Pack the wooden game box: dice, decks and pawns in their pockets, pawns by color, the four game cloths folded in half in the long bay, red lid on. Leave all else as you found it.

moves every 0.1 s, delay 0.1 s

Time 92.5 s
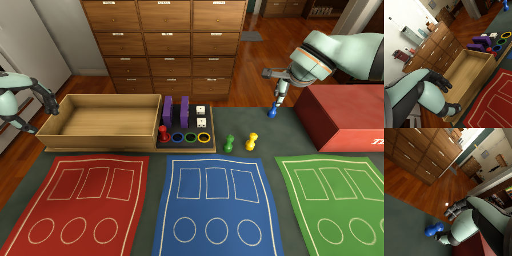C548 R565586353500600500535500594036t512515604i518564605m503564605e602520274 L432560307500600500483500402035t512485604i518437606m503437605e371535238 E500528

R500507498
hold
R500500499
hold
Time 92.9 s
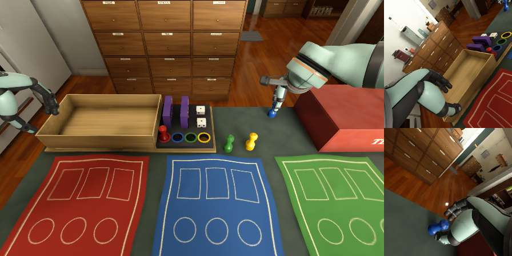C548 R565590353500600500535500594036t512515604i518564605m503564605e602522275 L432560307500600500483500402035t512485604i518437606m503437605e371535238 E500528

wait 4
R500498499
hold
hold
R500497498500500501500t500503500i500497500m500497500
Rt500505500i500495500m500495500
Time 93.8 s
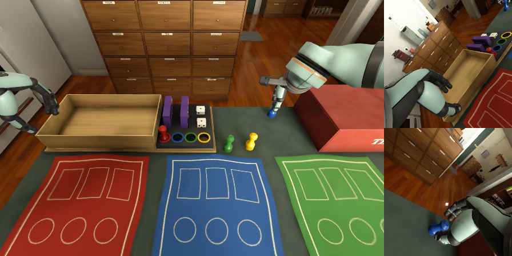C548 R565590353500600500535500594036t512515604i518564605m503564605e602522275 L432560307500600500483500402035t512485604i518437606m503437605e371535238 E500528

R500497499i500494500
R500498499t500504500i500494500m500495500
Rt500503500i500494500m500495500
Rt500503500i500494500m500495500
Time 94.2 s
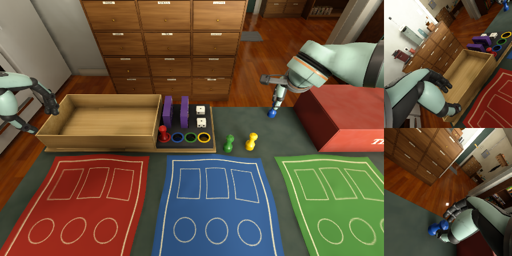C548 R565589353499600500535500594026t513520604i518558606m503558605e602522275 L432560307500600500483500402035t512485604i518437606m503437605e371535238 E500528

Rt500503500i500494500m500495500
Rt500504500i500494500m500495500
Rt500504500i500494500m500495500
Rt500499500i500499499m500495500
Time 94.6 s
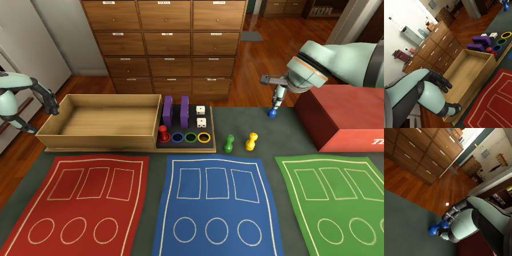C548 R565589353499600500535500594017t513523604i518552606m503552605e602522275 L432560307500600500483500402035t512485604i518437606m503437605e371535238 E500528

Rt500502500i499497499m500499500
Rt501507498i499495498m501499499
Rt501512497i499493498
Rt501509498i500495499
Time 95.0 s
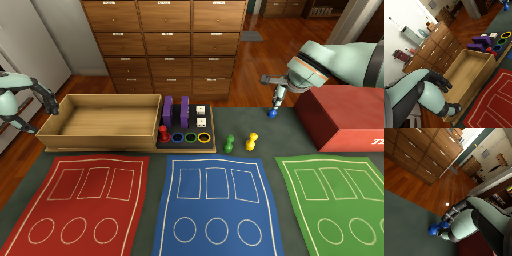C548 R565589353499600500535500594015t513522605i518549605m503550606e602522275 L432560307500600500483500402035t512485604i518437606m503437605e371535238 E500528

hold
Ri500494498m500497498
hold
hold
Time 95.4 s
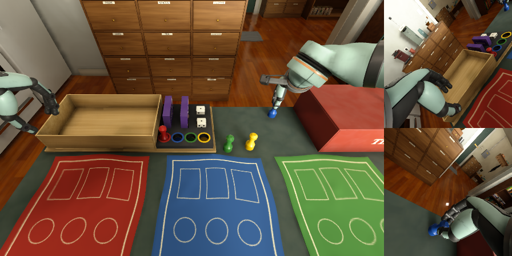C548 R565589353499600500535500594014t513524604i518550606m504551605e602522275 L432560307500600500483500402035t512485604i518437606m503437605e371535238 E500528

R500495499t501509498m500497499
R500490499
R500482498
R501475498i499494498
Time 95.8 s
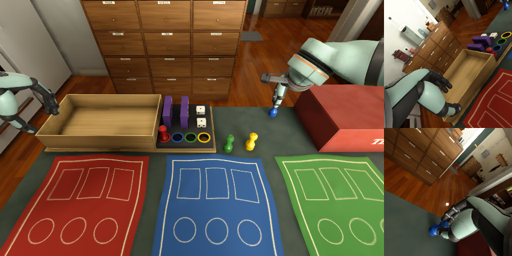C548 R565588353499600500535500594013t513524604i518549605m503551605e602522274 L432560307500600500483500402035t512485604i518437606m503437605e371535238 E500528

R500469499
R498467498t501509497
R490472495
R480480492t501510497
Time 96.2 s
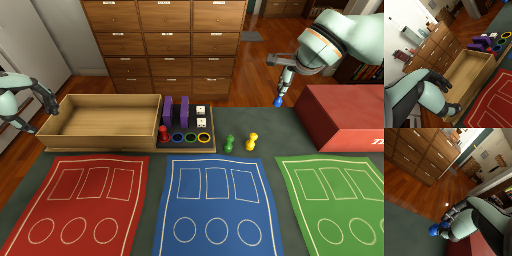C548 R564576353499600500535500594013t513524604i518549605m503551605e602517272 L432560307500600500483500402035t512485604i518437606m503437605e371535238 E500528

R473489489i499493498
R469495487
R468498487
R468499487
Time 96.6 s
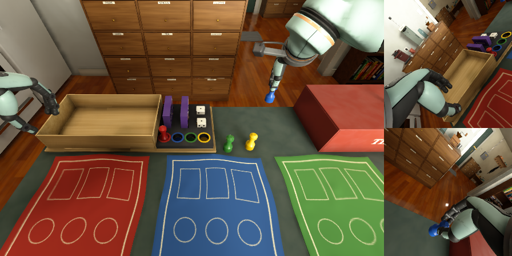C548 R553571349500600500535500594013t513524604i518549606m503551605e598513273 L432560307500600500483500402035t512485604i518437606m503437605e371535238 E500528

R468498488
R468498488
R469499487
R469499487
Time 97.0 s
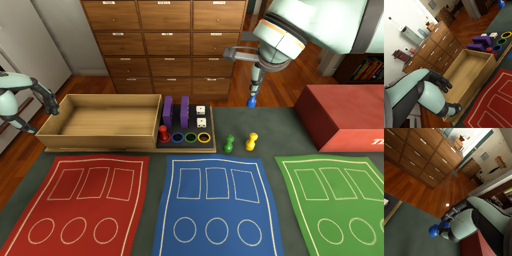C548 R539571344500600500535500594013t513524604i518549606m503551605e590510276 L432560307500600500483500402035t512485604i518437606m503437605e371535238 E500528

R469498487
R469498487
R469499488
R469499488
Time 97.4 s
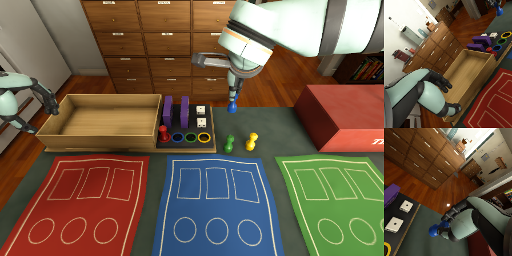C548 R525571338500600500535500594013t513524604i518549606m503551605e581508279 L432560307500600500483500402035t512485604i518437606m503437605e371535238 E500528

R469498487
R468498487
R468498487
R469499487
